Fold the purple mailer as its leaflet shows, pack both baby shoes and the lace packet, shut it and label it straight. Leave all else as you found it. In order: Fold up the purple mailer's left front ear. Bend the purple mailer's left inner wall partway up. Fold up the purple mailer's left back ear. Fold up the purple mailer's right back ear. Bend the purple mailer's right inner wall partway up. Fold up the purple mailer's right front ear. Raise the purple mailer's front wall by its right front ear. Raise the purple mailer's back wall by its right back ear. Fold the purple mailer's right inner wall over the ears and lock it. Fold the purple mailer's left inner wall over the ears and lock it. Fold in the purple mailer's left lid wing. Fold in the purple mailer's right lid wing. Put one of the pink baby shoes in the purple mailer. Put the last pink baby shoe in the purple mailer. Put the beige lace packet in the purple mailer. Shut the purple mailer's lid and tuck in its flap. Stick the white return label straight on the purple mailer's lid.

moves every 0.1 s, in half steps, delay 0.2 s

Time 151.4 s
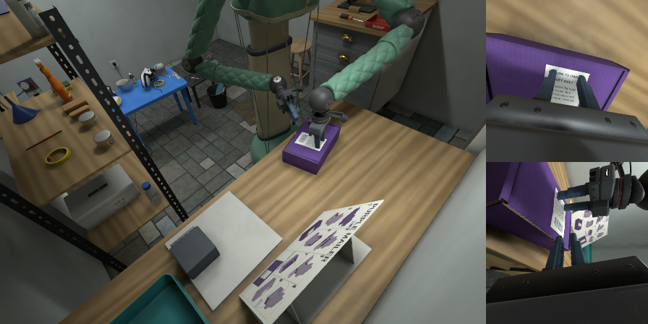C550 R537687462527525407507403476012e411660571 L557698431508600495444500417038e650621512

R423482515500500500540 L491486508
R403478517498500500540 L470484522
R400476518498500500525e414424507 L454490534
R402476519 L463504530
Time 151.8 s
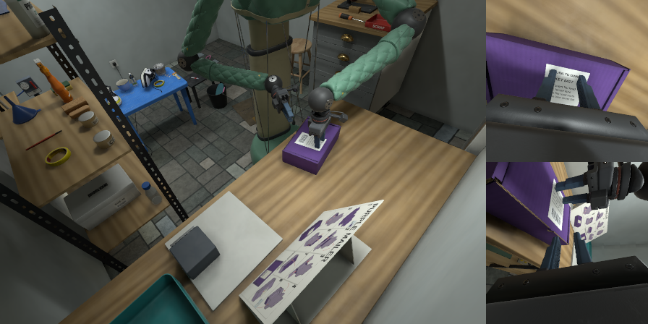C550 R526685463527525407507403476046e399650574 L556697432508600495444500417038e650621511

R409478516500500500500 L483512516
R445488511 L499514506
R482494503 L503504504
L501494504
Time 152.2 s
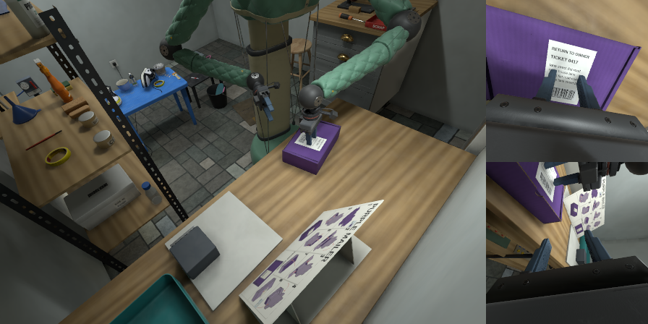C550 R506681467528525407507403476060e384635576 L549698437508599494444500417038e647623511

L496486509
L472484522
L452490536e474506491
L457504531
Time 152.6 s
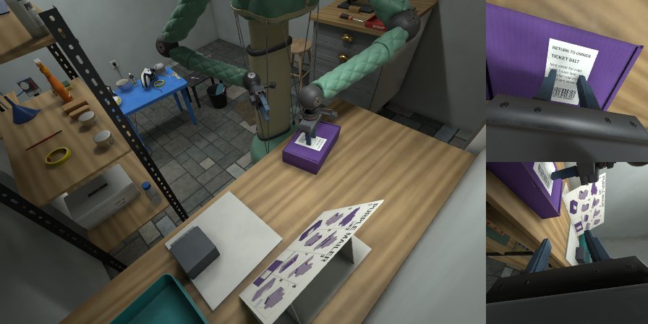C550 R505681466528525407507403476060e384635577 L549697438508600494444500417038e647623511

L481512516
L495512507
L502502502
L502486502
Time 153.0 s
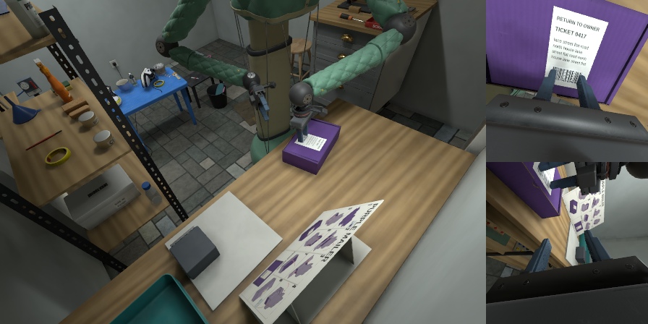C550 R505681467528525407507403476060e384635577 L541699443508600494444500417038e643625511

L503466504
L509440517
R501496504 L519424533e536472497
L527422546
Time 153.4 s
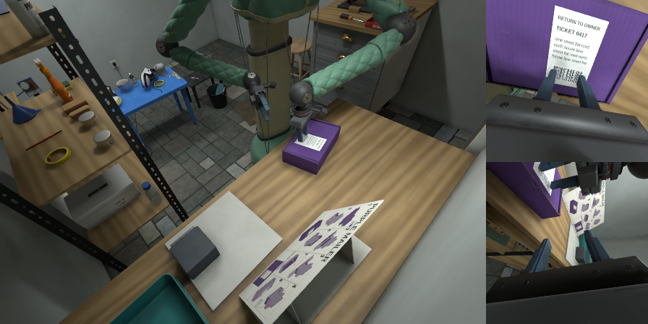C550 R505681466528525407507403476060e384635577 L542694443508600494444500417038e646623511

L535432552
L542454561
L553468571e560492535
L556478577e565492540
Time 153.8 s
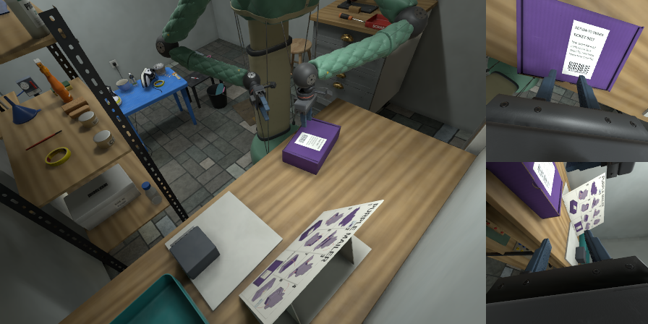C550 R505681467528525407507403476060e384635577 L548680452508599494444499417038e657619514

L555478575e561492541
L556478577e562494545
L551478572
L531486545
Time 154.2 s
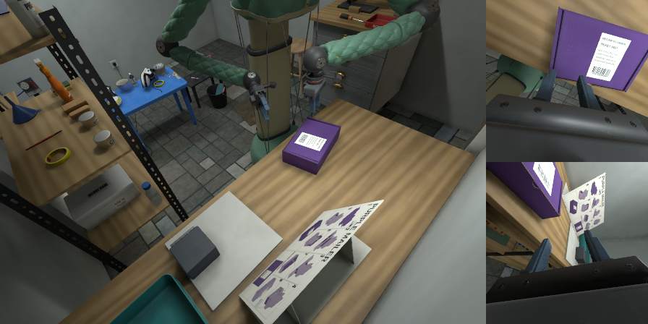C550 R505681467528525407507403476060e384635577 L560675467508600494444499417038e672617524

L512494518
hold
hold
hold
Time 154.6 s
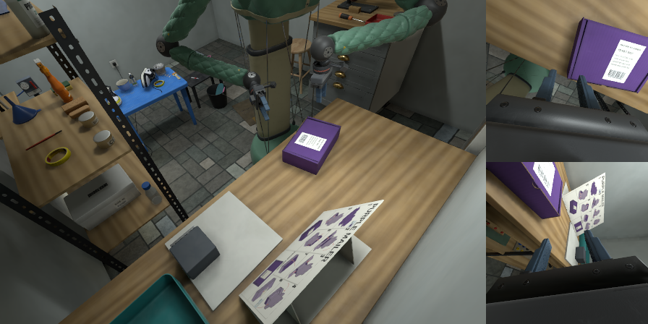C550 R505681467528525407507403476060e384635576 L565673475508600494444500417038e676617527

hold
hold
hold
hold
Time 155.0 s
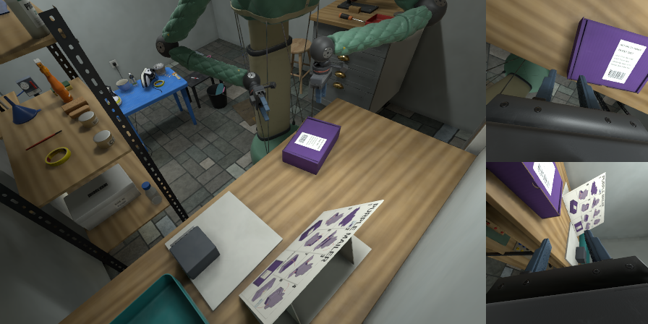C550 R505681466528525407507403476060e384635576 L565673475508600494444500417038e676617528

hold
hold
hold
hold
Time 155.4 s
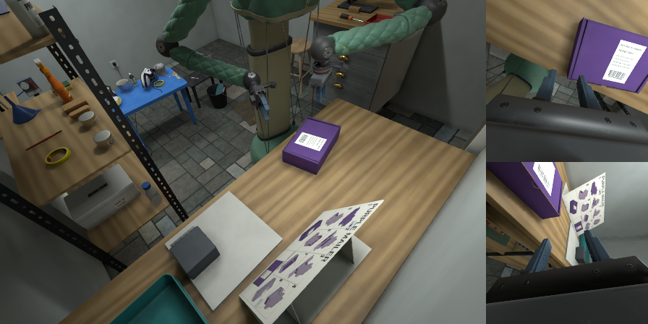C550 R505681467528525407507403476060e384635576 L565673475508600494444500417038e676617527

hold
hold
hold
hold
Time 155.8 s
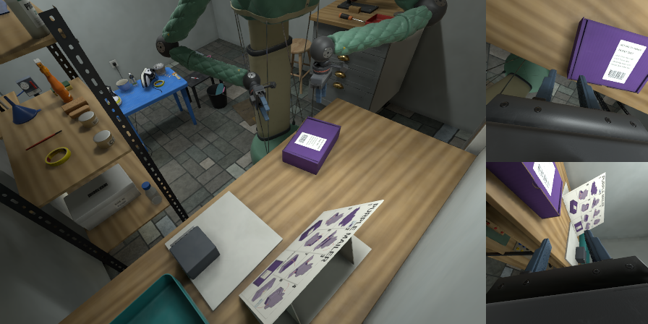C550 R505681467528525407507403476060e384635576 L565673475508600494444500417038e676617527

hold
hold
hold
hold
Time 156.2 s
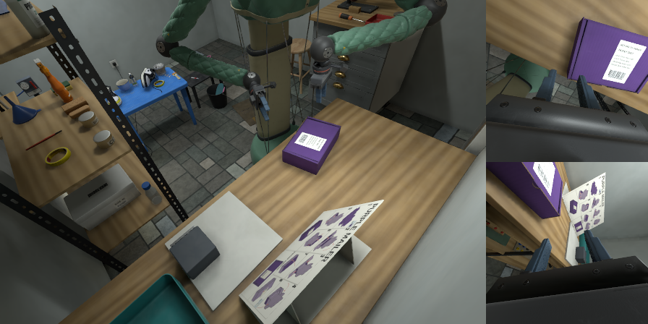C550 R505681467528525407507403476060e384635576 L565673475508600494444500417038e676617527

done
